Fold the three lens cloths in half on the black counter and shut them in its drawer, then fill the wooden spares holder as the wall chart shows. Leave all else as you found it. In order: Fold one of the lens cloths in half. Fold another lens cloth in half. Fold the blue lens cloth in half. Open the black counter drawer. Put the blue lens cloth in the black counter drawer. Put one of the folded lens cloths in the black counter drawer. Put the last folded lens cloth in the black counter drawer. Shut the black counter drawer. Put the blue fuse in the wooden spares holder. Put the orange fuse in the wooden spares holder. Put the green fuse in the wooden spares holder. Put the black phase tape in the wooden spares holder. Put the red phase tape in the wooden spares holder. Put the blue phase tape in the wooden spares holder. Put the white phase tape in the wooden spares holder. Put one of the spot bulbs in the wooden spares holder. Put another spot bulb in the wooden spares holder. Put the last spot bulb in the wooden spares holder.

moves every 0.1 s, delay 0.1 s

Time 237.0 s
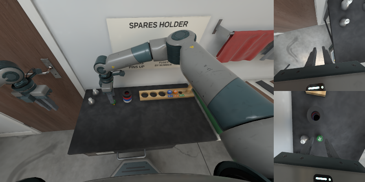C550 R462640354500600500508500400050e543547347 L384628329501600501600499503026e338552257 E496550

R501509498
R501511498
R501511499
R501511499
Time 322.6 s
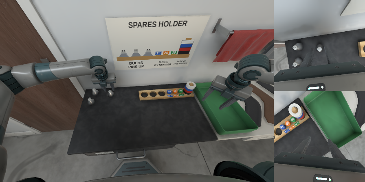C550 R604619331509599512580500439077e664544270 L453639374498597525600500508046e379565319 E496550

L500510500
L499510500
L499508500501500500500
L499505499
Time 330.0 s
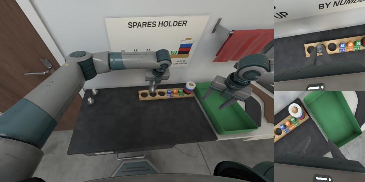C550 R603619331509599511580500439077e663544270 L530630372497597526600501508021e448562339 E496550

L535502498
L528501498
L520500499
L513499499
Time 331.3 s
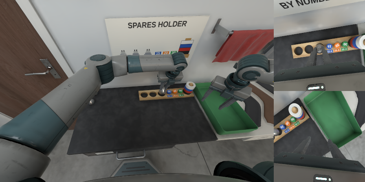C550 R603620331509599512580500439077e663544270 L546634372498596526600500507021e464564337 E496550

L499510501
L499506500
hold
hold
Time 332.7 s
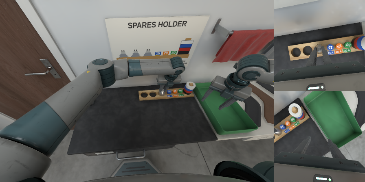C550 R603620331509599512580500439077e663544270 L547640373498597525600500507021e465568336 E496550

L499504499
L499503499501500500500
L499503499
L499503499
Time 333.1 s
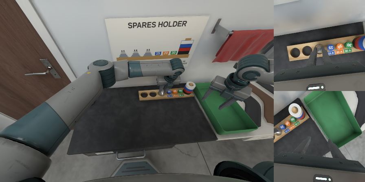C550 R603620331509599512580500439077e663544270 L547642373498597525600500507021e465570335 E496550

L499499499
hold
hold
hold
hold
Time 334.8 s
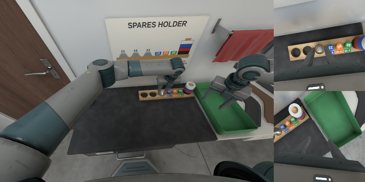C550 R603620331509599512580500439077e663544270 L546640373498597526600500507042e465569336 E496550

L497479497
L493483497
L488489498
L480493500
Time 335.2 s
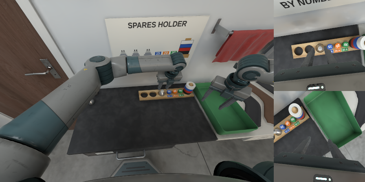C550 R603620331509599512580500439077e663544270 L545633372498597526600499508042e464566337 E496550

L472495500
L463496500e465498505
L455497500e458498505
L449497500e452498504
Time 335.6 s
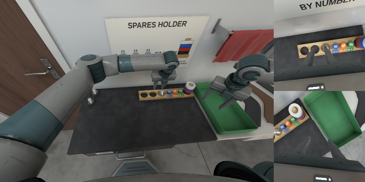C550 R603620331508599512580500439077e663544270 L536632373498597526600499508042e455565338 E496550

L444497499e448500502
L441497500e446499500
L438498500e443499497
L437499500e442499494
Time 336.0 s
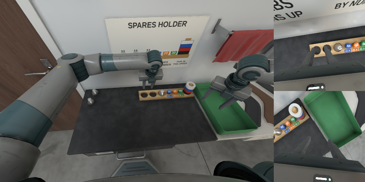C550 R603620331508599511580500439077e663544270 L517631373499596526600499508042e437564339 E496550

L437499500e445498492
L438499500
L440499500
L444499500
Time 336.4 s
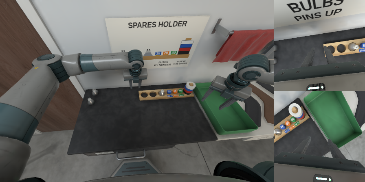C550 R604619331508599512580500439077e663544270 L496631374499597526600499508042e417564337 E496550

L447499501
L449499501
L449500502e460496483
L449500502
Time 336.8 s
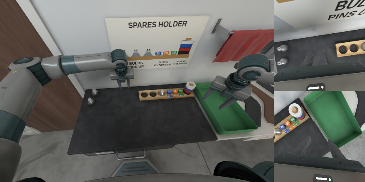C550 R604619331508599512580500439077e664544270 L478631374499597526600499508042e400564331 E496550

L448500503
L448501503
L448502503
L449502503
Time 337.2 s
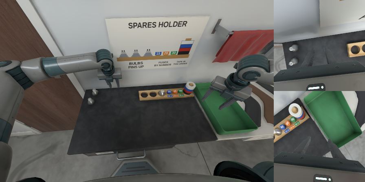C550 R604620331508599512580500439077e664544270 L461632376498597526600499508042e386563324 E496550

L450502502e467495477
L450502502
L452503502
L454504501
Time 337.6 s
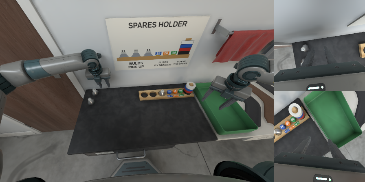C550 R604620331508599511580500439077e664544270 L444633377498597526600499508042e374562316 E496550

L458504500
L463504499
L469504498
L476506498
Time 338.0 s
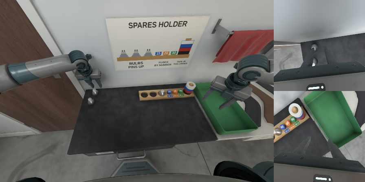C550 R604619331509599512580500439077e664544270 L430634377498597526600499508042e366562308 E496550

L481508498
L488508499
L492506499
L496503499
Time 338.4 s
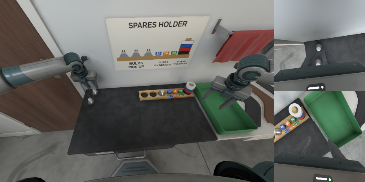C550 R604619331509599512580500439077e664544270 L424637377498597526600499508042e362563304 E496550

hold
hold
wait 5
L500501499
L500503499
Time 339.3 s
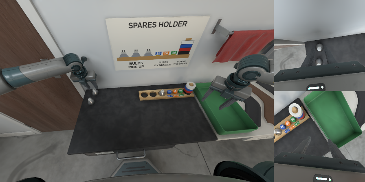C550 R604619331509599512580500439077e664544270 L424638377498597526600500508042e361563304 E496550

L500505499
L500507500
L499508500
L499509499
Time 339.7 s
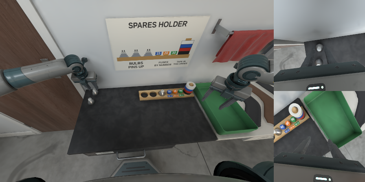C550 R604619331509599512580500439077e664544270 L424640377498597526600500508042e362564304 E496550

L499509499
L499509499
L499507500
L499505500
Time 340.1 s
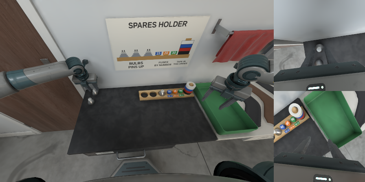C550 R604619331509599512580500439077e664544270 L424643377498597526600500508042e362566304 E496550

hold
L500501499
hold
L500499499500501501500
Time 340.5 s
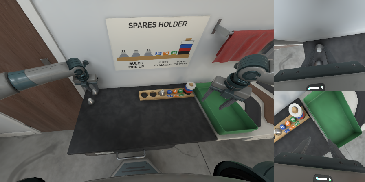C550 R604619331509599512580500439077e664544270 L424644377498597526600500508042e362567304 E496550

L499499499e501497502
Le501497502
hold
hold
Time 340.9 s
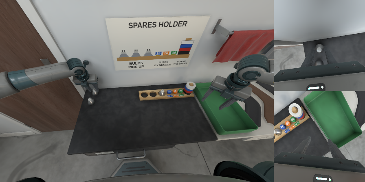C550 R604619331509599511580500439077e664544270 L424644377498597526600500507042e362566304 E496550

L500499499500500500497
hold
L500499499500500500497
hold
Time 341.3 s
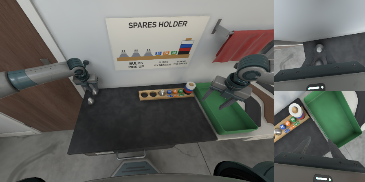C550 R604619331509599512580500439077e664544270 L424644377498597526600501507036e362566304 E496550

L499499499500500499497
hold
L499500499500499500497
hold
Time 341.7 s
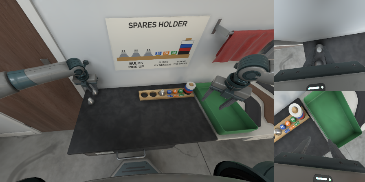C550 R604619331509599512580500439077e664544270 L424644377498597525600500507030e362566304 E496550

L500499499500500500497
L500499499
L500499499501500500497
hold
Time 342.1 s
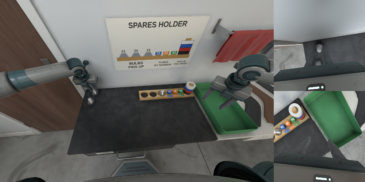C550 R604619331509599512580500439077e664544270 L424644377498597525600500508024e362566304 E496550

L499499499500500500497
hold
L500499499500500500497
L500499499
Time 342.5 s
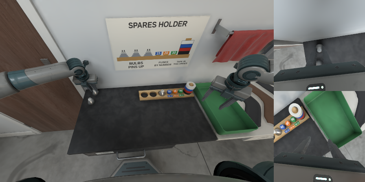C550 R604619331509599512580500439077e664544270 L424644377498597525600500508021e362566304 E496550

L500499499500500500497
L499499499500500500497
hold
L500499499500500500497
hold
L500499499
hold
L499496499
L500493499
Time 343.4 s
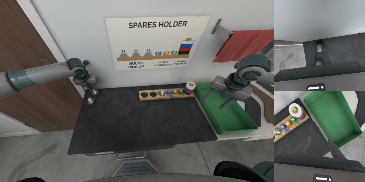C550 R604619331509599512580500439077e664544270 L424644377498597525600500508021e362566304 E496550

L501486498
L502481498
L505480498
L508482498
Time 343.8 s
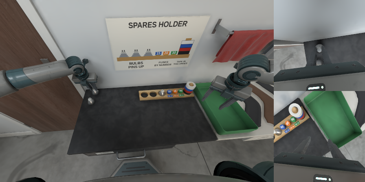C550 R604619331509599512580500439077e664544270 L424641377498597526600500508021e362564304 E496550

L516486498
L524488497
L534490497e518497519
L542491497e524497524
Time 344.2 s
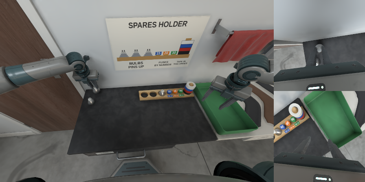C550 R604619331509599512580500439077e664544270 L429636377498597525600500508021e364563307 E496550

L548492497e529499527
L553493496e534502529
L557494496e538503530
L559495496e542501531
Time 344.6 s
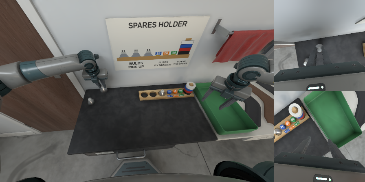C550 R604620331509599512580500439077e664544270 L444633376498597525600500508021e373562315 E496550

L560496496
L559497496
L557498496
L554498496
